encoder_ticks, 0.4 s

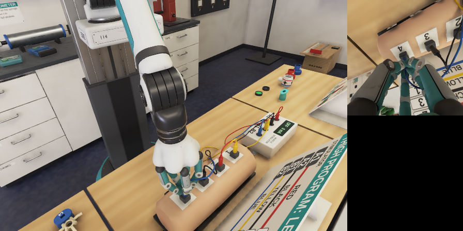R joints 8 64 68 6 41 -34, 749 -83 155, 14 5 -99, 92 35 15, 2, tips 0 -9 147, 11 -4 148, 5 8 147, -5 7 148, -11 -4 148. Torso joints 861. Base. Camera 1012 -244 581, -71 40 -58, 52 85 -6
2143,2778,2822,2117,2509,1665,2,0,-9,147,11,-4,148,5,8,147,-5,7,148,-11,-4,148,861,0,0,2048

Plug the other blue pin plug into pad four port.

2143,2770,2833,2117,2509,1664,0,0,5,139,6,-2,145,-4,-6,137,3,-7,138,-5,-2,146,861,0,0,2048
